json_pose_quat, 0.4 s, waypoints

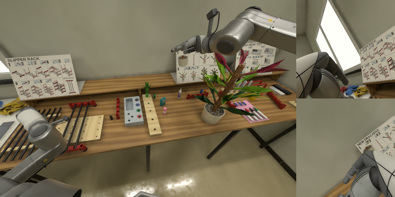R 696 15 521, 16 88 -44, 96 -24 -13, 14, tips 15 30 134, 16 72 135, 7 47 80, -11 43 71. L 354 638 260, 34 64 -68, -15 -68 -72, 14, tips 15 -29 134, 17 -72 135, 7 -47 80, -11 -44 71. Base. Camera 136 20 712, 71 16 -69, 22 -98 0
{"right": {"position": [0.696, 0.015, 0.521], "rotation": [0.367, -0.690, -0.494, -0.381], "gripper": 0.014, "thumb": [0.015, 0.030, 0.134], "index": [0.016, 0.072, 0.135], "middle": [0.007, 0.047, 0.080], "ring": [-0.011, 0.043, 0.071]}, "left": {"position": [0.354, 0.638, 0.260], "rotation": [0.375, -0.907, 0.138, -0.131], "gripper": 0.014, "thumb": [0.015, -0.029, 0.134], "index": [0.017, -0.072, 0.135], "middle": [0.007, -0.047, 0.080], "ring": [-0.011, -0.044, 0.071]}, "base": [0.000, 0.000, 0.000]}

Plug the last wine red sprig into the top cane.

{"right": {"position": [0.695, 0.014, 0.522], "rotation": [0.366, -0.690, -0.494, -0.382], "gripper": 0.013, "middle": [0.007, 0.047, 0.081], "ring": [-0.011, 0.044, 0.071]}, "left": {"position": [0.353, 0.638, 0.261], "ring": [-0.011, -0.043, 0.070]}, "base": [-0.011, 0.031, 0.252]}
